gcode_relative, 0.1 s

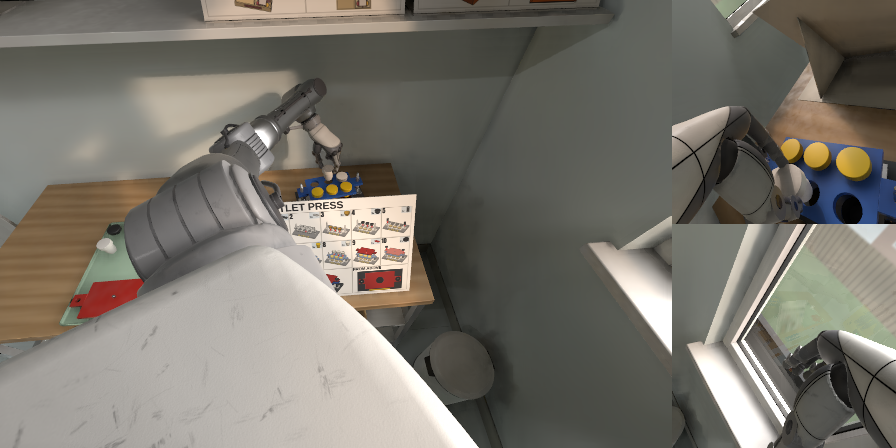R 546 -240 678, 0 0 -100, 100 0 0, 104, tips 9 -10 133, 25 112 135, 7 113 135, -11 113 131. L 463 698 141, 0 -1 -100, -49 87 -1, 22, tips 14 -24 134, 16 -74 135, 7 -49 68, -11 -47 60. Base. Head 58 53. Camera 97 65 788, 32 51 -80, 84 -54 0

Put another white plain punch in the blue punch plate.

T1 G91 G1 X-0.7 Y0.0 Z0.2
T2 G91 G1 X0.1 Y-0.6 Z-10.0 A-0.2 B-0.1 C-0.3 S7.2
T2 M100 (thumb) 0.0 8.0 1.0
T2 M100 (index) -1.0 -7.0 1.0
